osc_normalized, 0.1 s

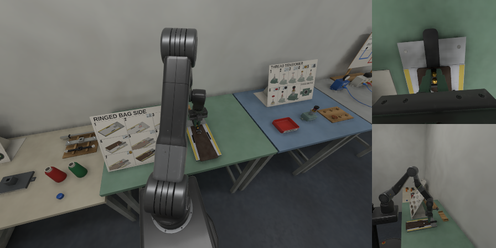R 505 -242 35, 0 0 -100, 0 -100 0, 11. Base. Head -14 47. Camera -91 -20 721, 66 -16 -73, -24 -97 0

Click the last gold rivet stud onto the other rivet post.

[0.000, 0.001, -0.012, 0.000, 0.000, 0.000, 1.00, 0.000, 0.000, 0.000, 0.000, 0.000]
